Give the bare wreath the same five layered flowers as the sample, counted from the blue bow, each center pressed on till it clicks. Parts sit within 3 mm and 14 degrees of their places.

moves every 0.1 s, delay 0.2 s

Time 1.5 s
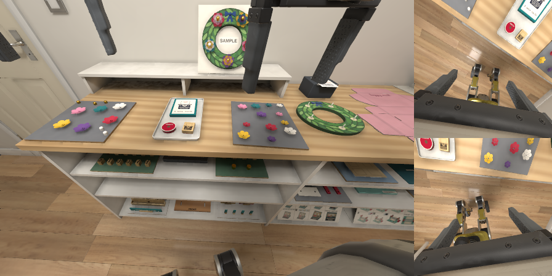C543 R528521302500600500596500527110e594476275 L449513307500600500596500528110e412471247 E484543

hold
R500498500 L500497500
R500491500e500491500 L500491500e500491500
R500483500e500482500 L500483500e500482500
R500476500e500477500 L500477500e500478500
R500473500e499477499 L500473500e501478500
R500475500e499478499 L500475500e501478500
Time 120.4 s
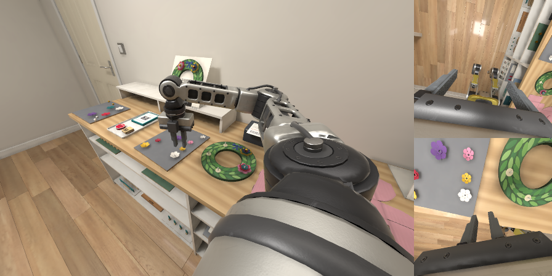C535 R469584360500600500599500486024e537541351 L412516256500600500556500583110e422474186 E444535

R488498502
hold
R500500500
hold
B501500500
B504500500
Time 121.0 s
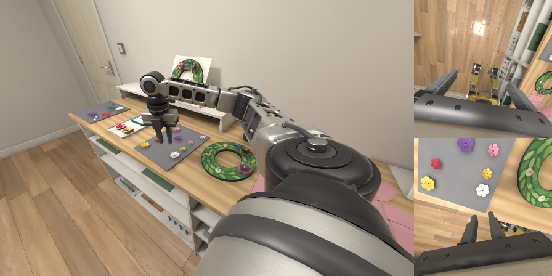C535 R460582361500600500600500492024e530541351 L412516256500600500556500583110e422474186 E444535

R500500500500499500500 B509500500
B516500500
B523500500
B530500500
B535500500
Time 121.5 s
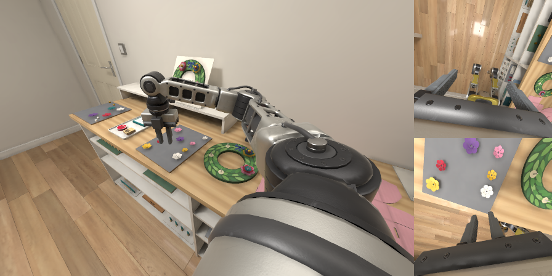C535 R460582361500600500600500493024e530541351 L412515256500600500556500583110e422474186 E444535

B541500500
B547500500
B552500500
B556500500
B560500500
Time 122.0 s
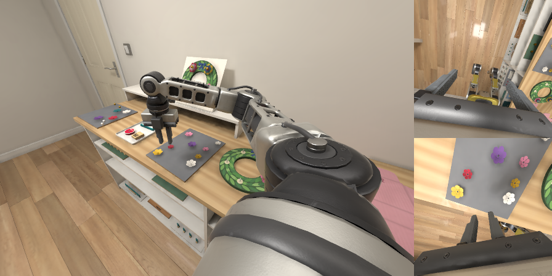C535 R460582361500600500600500493024e530541351 L412515256500600500556500583110e422474186 E444535

B564500500
B567500500
B569500500
B571500500
B572500500
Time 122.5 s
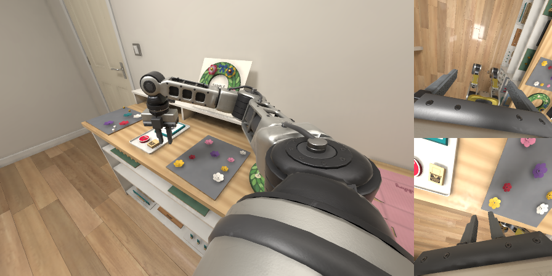C535 R460582361500600500600500493024e530541351 L412515256500600500556500583110e422474186 E444535

B573500500
B573500500
B573500500
B572500499
B570500499
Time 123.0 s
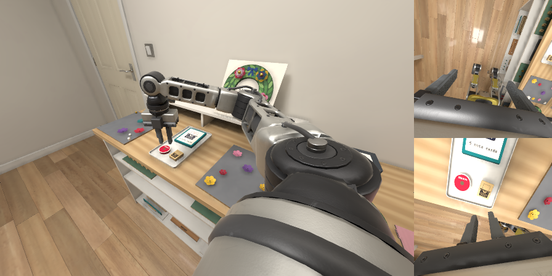C535 R460582361500600500600500493024e533541349 L412516256500600500556500583110e425474184 E444535

B567500500
B564500500
B561500500
B557500500
B552500500
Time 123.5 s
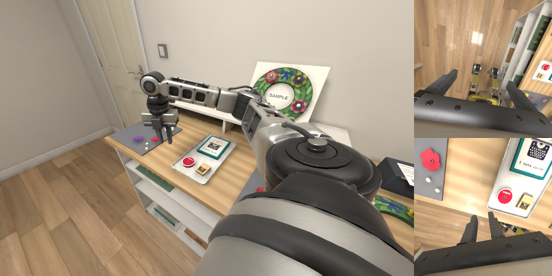C535 R460582361500600500600500493024e530541351 L412516256500600500556500583110e422474186 E444535

B546500500
B541500500
B536500500
B530500500
B523500500
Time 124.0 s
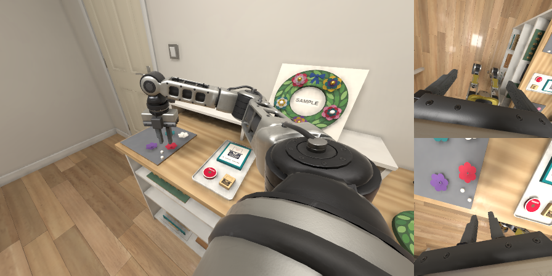C535 R460582361500600500600500493024e532541350 L412516256500600500556500583110e424474185 E444535

B517500500
B510500500
hold
hold
hold
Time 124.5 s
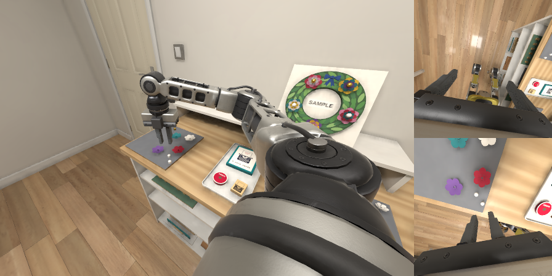C535 R460582361500600500600500493024e530541351 L412516256500600500556500583110e422474186 E444535

hold
R500502500
R500510500
R500520500
R500530500
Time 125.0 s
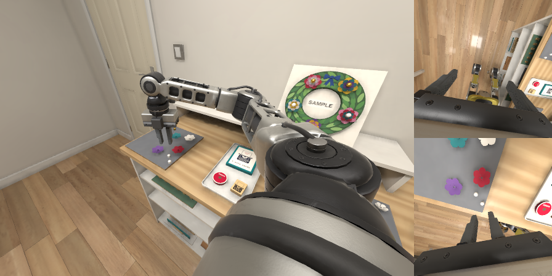C535 R460584361500600500600500493024e530542351 L412516256500600500556500583110e422474186 E444535

R500536500
R500532500
R499523500
R499511500
R500503500
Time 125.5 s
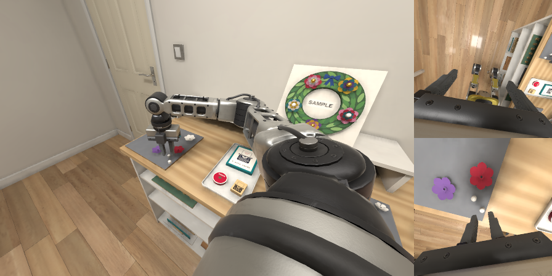C535 R460599361500600500600500493024e531547350 L412516256500600500556500583110e422474186 E444535

hold
hold
R500500500
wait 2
R499508500499500501500
R499515500
R499518500
R499515500
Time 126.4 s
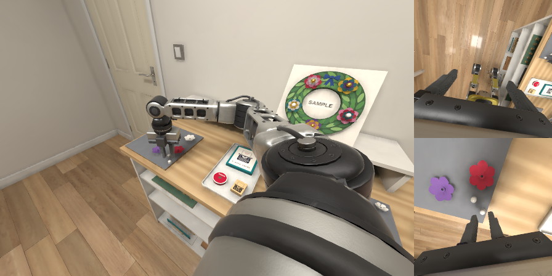C535 R459603361499600499600501493024e531548350 L412516256500600500556500583110e422474186 E444535

R500510500
hold
hold
R500500500500500500476
hold
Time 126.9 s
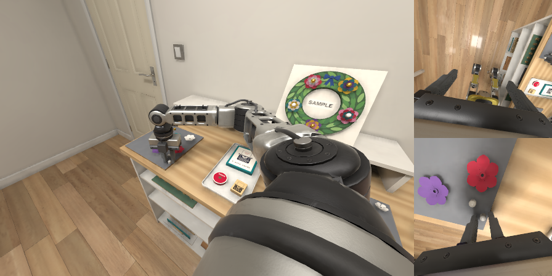C535 R459608361499600499600501493024e531550350 L412516256500600500556500583110e422474186 E444535

hold
hold
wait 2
R500487500
R500475500
R500471500
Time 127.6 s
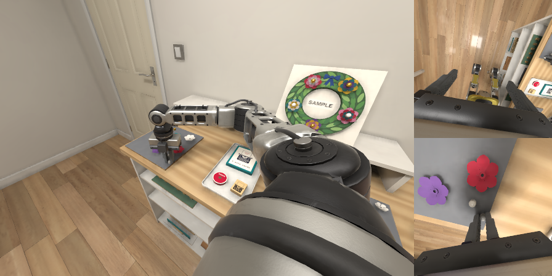C535 R459606361499600499600501493012e531549350 L412516256500600500556500583110e422474186 E444535

R500476500
R500486500
R500495500
hold
hold
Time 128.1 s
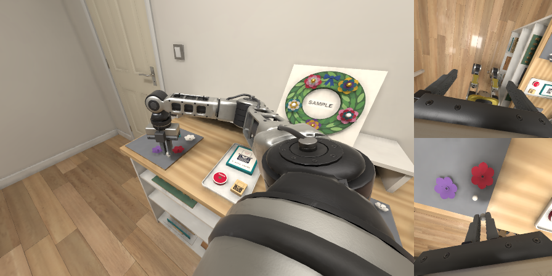C535 R459596361499600499600501493012e531546350 L412516256500600500556500583110e422474186 E444535

B499500500
B496500500
B491500500
B485500500
B478500500
B471500500
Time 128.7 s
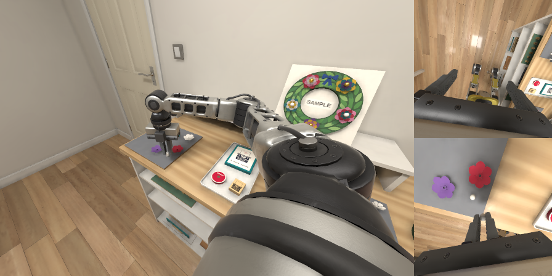C535 R459596361499600499600501493012e531546350 L412516256500600500556500583110e422474186 E444535

B465500500
B460500500
B454500500
B449500500
B445500500
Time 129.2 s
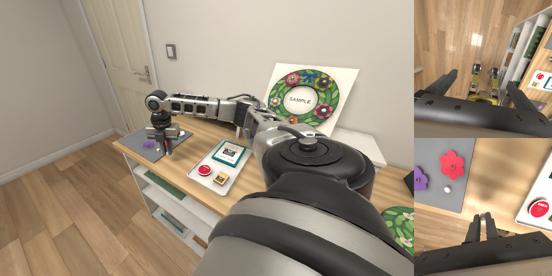C535 R459596361499600499600501493012e531546350 L412516256500600500556500583110e422474186 E444535

B441500500
B437500499
B434500499
B431500500
B429500500
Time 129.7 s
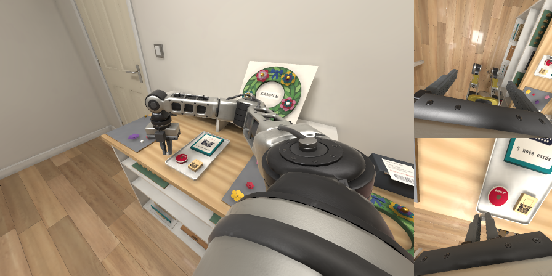C535 R459596361499600499600501493012e531546350 L412516256500600500556500583110e422474186 E444535

B428500500
B427500500
B426500500
B426500500
B428500500
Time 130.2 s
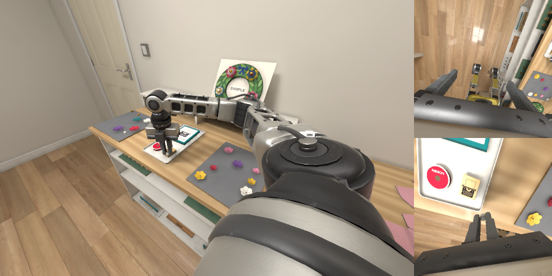C535 R459596361499600499600501493012e531546350 L412516256500600500556500583110e422474186 E444535

B429500500
B431500500
B434500500
B437500499
B440500499
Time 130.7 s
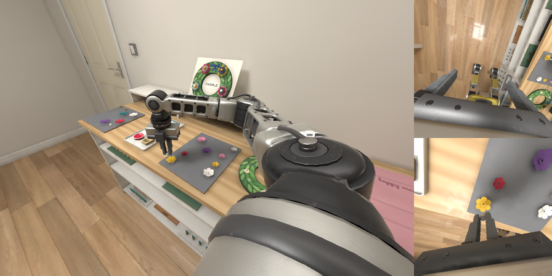C535 R459596361499600499600501493012e528546352 L412515256500600500556500583110e419474188 E444535

R500500500 B444500500
B449500500
B454500500
B459500500
B465500500
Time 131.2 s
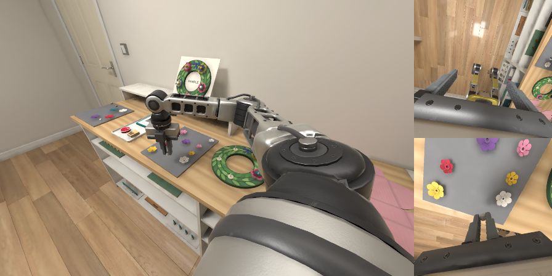C535 R459596361499600499600501493012e531546350 L412515256500600500556500583110e422474186 E444535

B471500500
B478500500
B484500500
B490500500
hold
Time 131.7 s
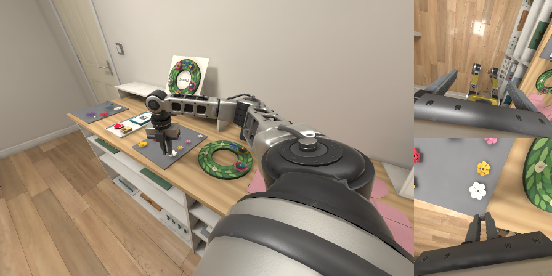C535 R459596361499600499600501493012e531546350 L412515256500600500556500583110e422474186 E444535

hold
hold
hold
hold
R511499499500501500500
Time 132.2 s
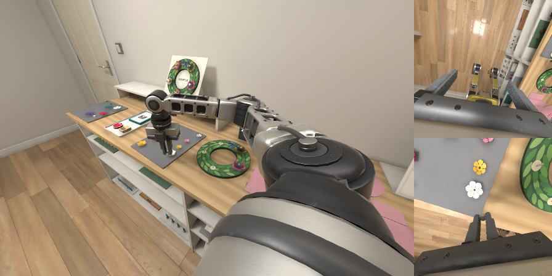C535 R459596361499600499600501493012e531546350 L412516256500600500556500583110e422474186 E444535

R523499498500503500500
R536498496500504500500
R544498495500505500500
R549498495500506500500
R551497495499506499500
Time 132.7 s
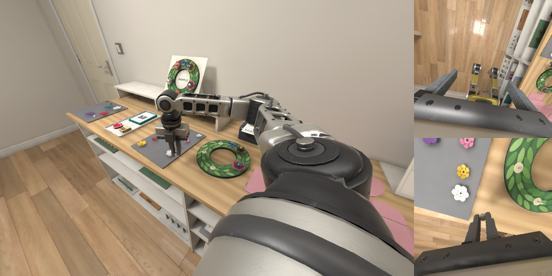C535 R473595360499600500599501487012e545543349 L412516256500600500556500583110e422474186 E444535

R551497495499506499500
R551497495500506499500
R551498495500506499500
R551498495500506500500
R551498495500505500500e539476466
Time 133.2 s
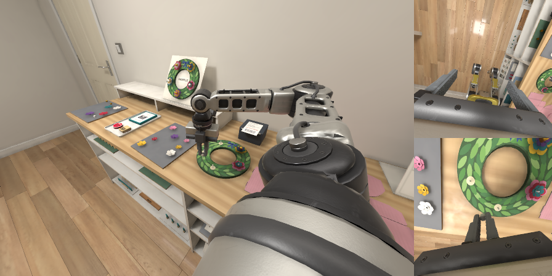C535 R501594357500600500597500476012e570532338 L412516256500600500556500583110e422474186 E444535

R551499495499504500500e534477464
R548503496499504500500e528479465
R544507496500504499500e521482469
R531511497e514490479
R519513498
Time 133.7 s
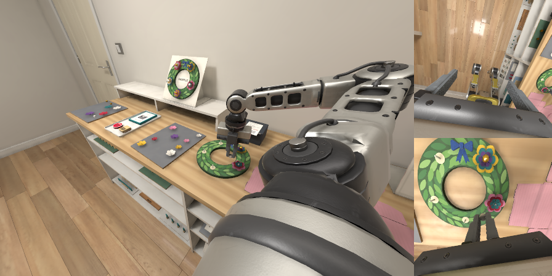C535 R527595354500600500595500468012e587519320 L412515256500600500556500583110e422474186 E444535

R508509500
R502503500
R500500500
hold
hold
hold
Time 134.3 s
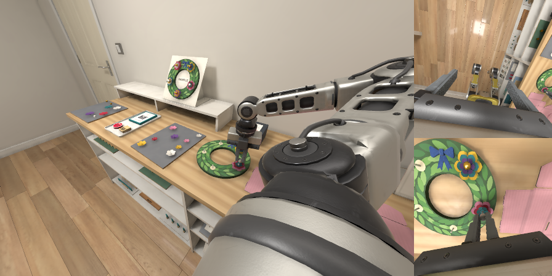C535 R532598354500600500595500468012e589518317 L412516256500600500556500583110e422474186 E444535

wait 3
R499505500
R499511501
R499512501
R500510500
hold
R500502500
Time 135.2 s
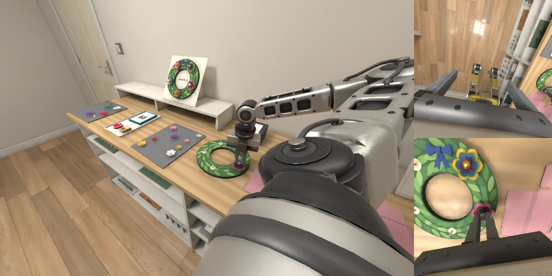C535 R532602354500600500595500468012e588519319 L412516256500600500556500583110e422474186 E444535

hold
R500500500
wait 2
R500503500
R500506500
R500507500
R500510500
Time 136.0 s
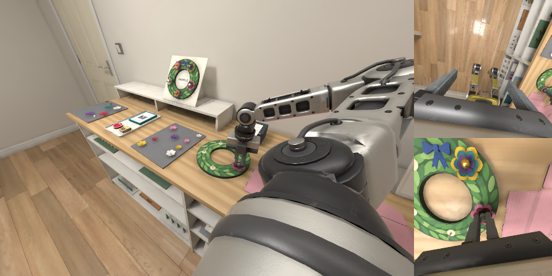C535 R532604354500600500595500468012e588519320 L412516256500600500556500583110e422474186 E444535

hold
hold
R500506500
R500502500
R500499500
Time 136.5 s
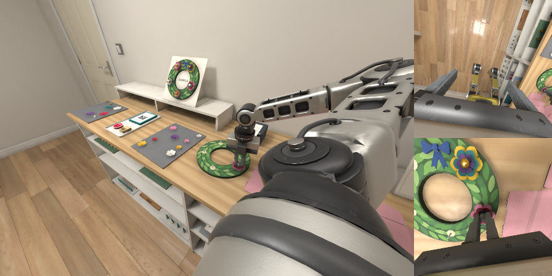C535 R532604355500600500595500468012e587519320 L412516256500600500556500583110e422474187 E444535

R500496500
R500495500
hold
hold
hold
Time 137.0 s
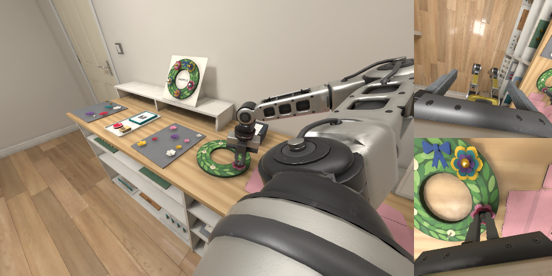C535 R532603354500600500595500468012e588519319 L412515256500600500556500583110e422474186 E444535

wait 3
R500501500
R500503500
hold
R500500500500500500510
R500499500500500500509
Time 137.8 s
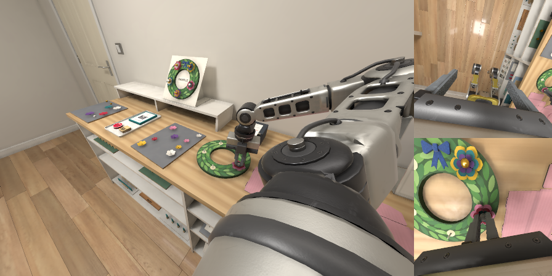C535 R532604354500600500595500468012e587519319 L412516256500600500556500583110e422474186 E444535

hold
hold
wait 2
R499490500
R495480501500500500540
R479480504500500500540
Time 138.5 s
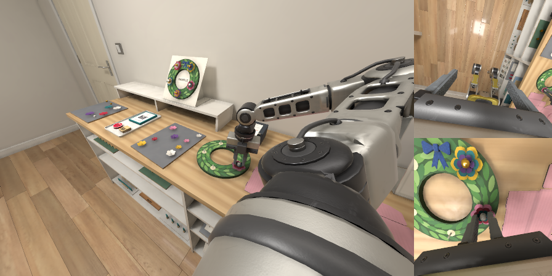C535 R532602354500600500595500468021e588518319 L412516256500600500556500583110e422474186 E444535

R461487508500499500536
R451494510
R449498510500498500500
R449500510500498500500
R448501510500498500500
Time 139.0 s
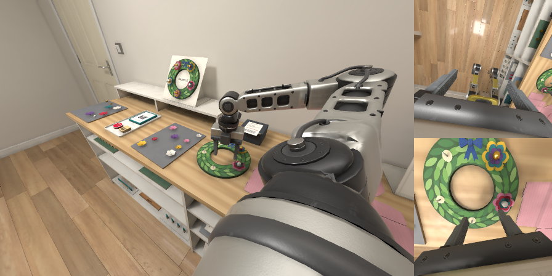C535 R515596357500600500595500469066e581523328 L412516256500600500556500583110e422474186 E444535

R448501510500498500500
R448500510501497501500
R448500510501497501500
R449500510e451517516
R450501510500498500500
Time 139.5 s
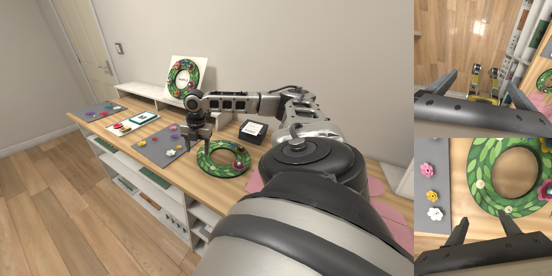C535 R484596364500600500597500474066e554541346 L412516256500600500556500583110e422474186 E444535

R454500510501497500500
R464501507
R475500505
R487500502500499501500
R496500501
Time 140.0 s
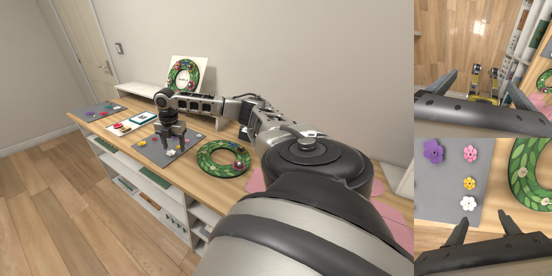C535 R463596368500600500597500477066e532546350 L412516256500600500556500583110e422474186 E444535

hold
hold
hold
B503500500
B508500500
B515500500
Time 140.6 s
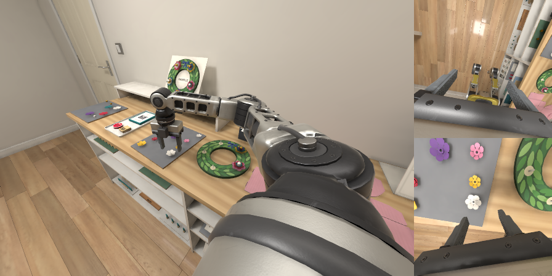C535 R461596368500600500597500477066e532546350 L412516256500600500556500583110e422474186 E444535

B520500500
B526500500
B531500500
B536500500
B541500500
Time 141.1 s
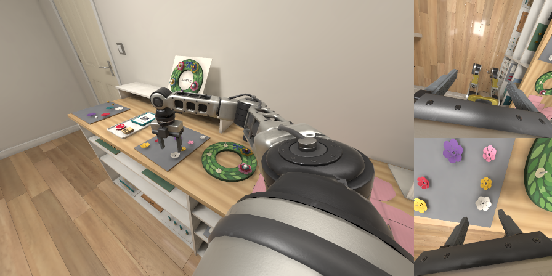C535 R461596368499600500597501477066e530546352 L412515256500600500556500583110e420474187 E444535

B546500500
B551500500
B555500500
B558500500
B562500500
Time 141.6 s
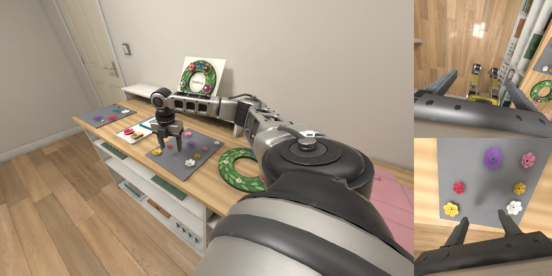C535 R461596368499600500597501477066e529546352 L412516256500600500556500583110e419474188 E444535

B565500500
B568500500
B570500500
B571500500
B573500500
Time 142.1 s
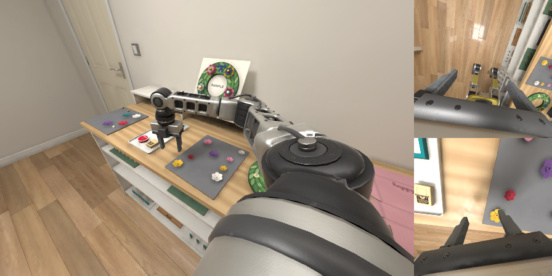C535 R462596368499600500597501477066e528546353 L412516256500600500556500583110e419474188 E444535

B574500501
B575500501
B574500500
B574500500
B573500500
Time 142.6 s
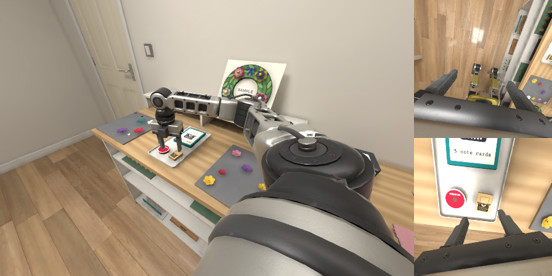C535 R462596368500600500597500477066e528546353 L412516256500600500556500583110e419474188 E444535

B572500500
B569500500
R500500500 B567500500
B565500500
B562500500
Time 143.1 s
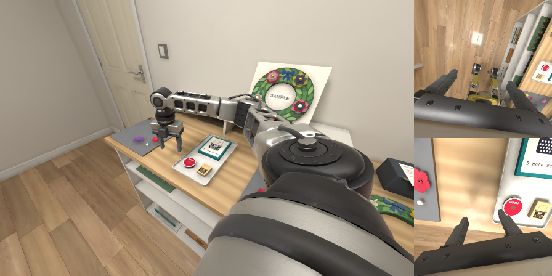C535 R462596368500600500597500477066e529546352 L412516256500600500556500583110e419474188 E444535

B558500500
B554500500
B550500500
B545500500
B541500500
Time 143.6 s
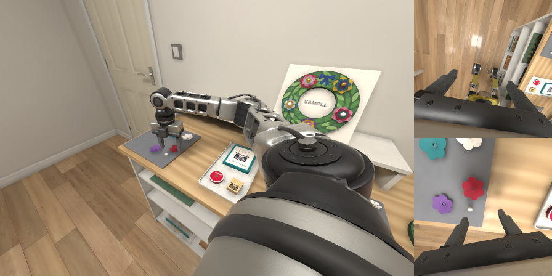C535 R461596368500600500597500477066e532546350 L412516256500600500556500583110e422474186 E444535

B536500500
B530500500
B525500500
B519500500
B514500500
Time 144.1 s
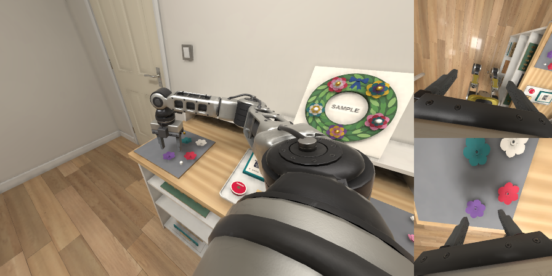C535 R462596368500600500597500477066e532546350 L412516256500600500556500583110e422474186 E444535

B508500500
hold
hold
R501509498
R501518497
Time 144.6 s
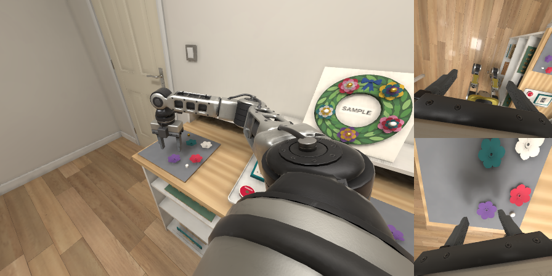C535 R462596368500600500597500477066e532546350 L412516256500600500556500583110e422474186 E444535

R501521498
R501518498
R500517498
R500514499
R500509500
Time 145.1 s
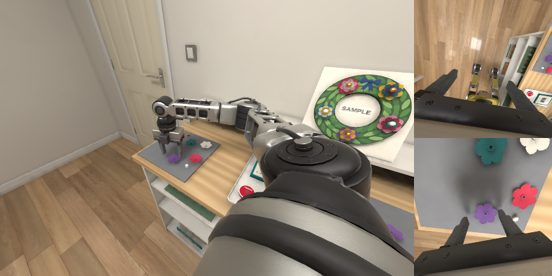C535 R462605367500600500597500477066e532550350 L412516256500600500556500583110e422474186 E444535

hold
hold
R500499500500500500497
hold
R500500500500500500497
